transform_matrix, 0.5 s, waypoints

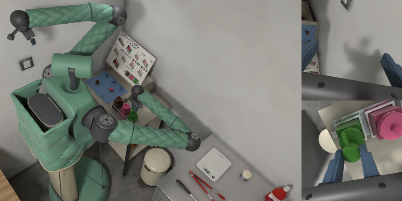R 476 -96 172, 0 0 -100, 14 99 0, 28. L 9 362 749, 23 51 -83, -12 86 50, 110. Base. Camera -418 -879 1713, 52 38 -76, 72 -68 15
right matrix: -0.991 0.137 -0.005 0.476 0.137 0.991 0.004 -0.096 0.005 0.003 -1.000 0.172; gripper: 0.028
left matrix: -0.966 -0.120 0.231 0.009 0.016 0.858 0.513 0.362 -0.260 0.499 -0.827 0.749; gripper: 0.110
base: 0.000 0.000 0.000

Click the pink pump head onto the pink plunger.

right matrix: -0.991 0.137 0.001 0.475 0.137 0.991 0.000 -0.096 -0.001 0.000 -1.000 0.174; gripper: 0.041
left matrix: -0.965 -0.120 0.232 0.008 0.016 0.859 0.511 0.362 -0.260 0.497 -0.828 0.749
